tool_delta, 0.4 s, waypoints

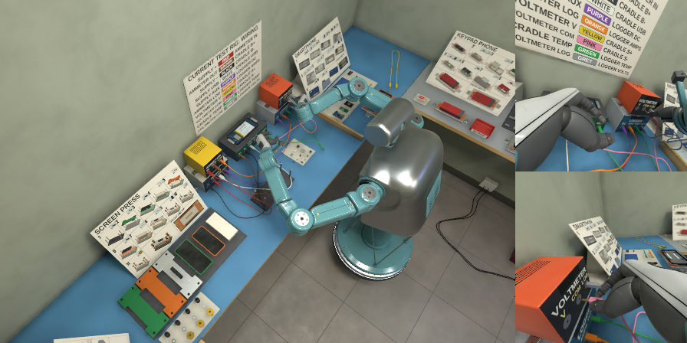R 165 1328 1252, -53 67 52, 71 1 71, 0, tips 14 35 125, 16 56 126, 7 45 62. L 63 1309 1020, 54 47 70, 79 0 -61, 11, tips 15 -28 125, 15 -66 125, 6 -43 74. Base. Camera 1474, -1 85 53, 100 1 0

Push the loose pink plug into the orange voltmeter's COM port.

R505500504500499500500t503514495i502486495m500500500 L500501501500500500499t499500499i500501500m500500500 B500500500
